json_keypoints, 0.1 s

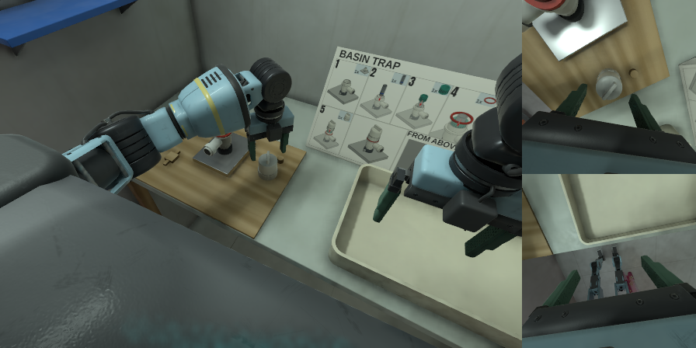R 352 -97 1105, 0 0 -100, 0 -100 0, 110. L 549 229 939, 1 0 -100, 71 -70 1, 76. Base. Head 26 50. Camera 100 33 1426, 58 28 -76, 43 -90 0
{"right": {"points": [352.0, -97.3, 1225.3, 352.1, -32.4, 1105.3, 352.1, -162.4, 1105.4]}, "left": {"points": [548.0, 229.0, 1058.7, 583.1, 195.4, 939.0, 514.7, 262.5, 938.4]}, "base": [0.0, 0.0, 0.000], "head": [0.449, 0.870]}

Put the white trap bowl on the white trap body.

{"right": {"points": [352.2, -97.4, 1225.2, 352.3, -32.4, 1105.1, 352.2, -162.4, 1105.2]}, "left": {"points": [548.0, 228.6, 1058.0, 582.9, 195.3, 938.1, 514.2, 262.0, 937.8]}, "base": [0.0, 0.1, 0.000]}
